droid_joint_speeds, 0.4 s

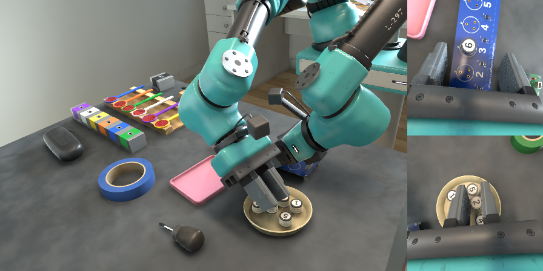R joints -15 79 33 32 57 96, 838 113 57, 10 76 -64, 99 -13 1, 18. L joints -6 58 80 45 44 65, 687 23 24, 4 -76 -64, -100 -5 -1, 74. Camera 1181 339 433, -58 -62 -52, -68 73 -11

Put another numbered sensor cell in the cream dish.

[0.02, 0.06, -0.02, 0.01, -0.02, -0.04, 0.90, -0.02, -0.06, 0.01, -0.03, 0.04, 0.06, 0.21]
